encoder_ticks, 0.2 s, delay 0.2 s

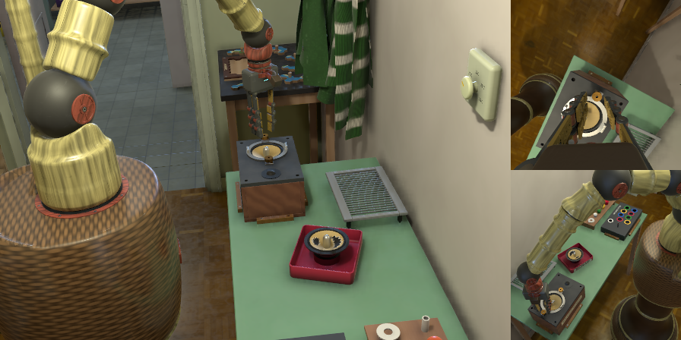R joints -45 38 30 71 0 40 -67, 505 474 174, 0 0 -100, 93 37 0, 36. Torso joints 371. Base. Camera 187 -1089 956, 15 85 -50, 97 -22 -7
1538,2480,2393,2854,2051,2507,1282,36,371,0,0,2048

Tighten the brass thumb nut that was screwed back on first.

1590,2384,2444,2965,2052,2442,1260,36,371,0,0,2048
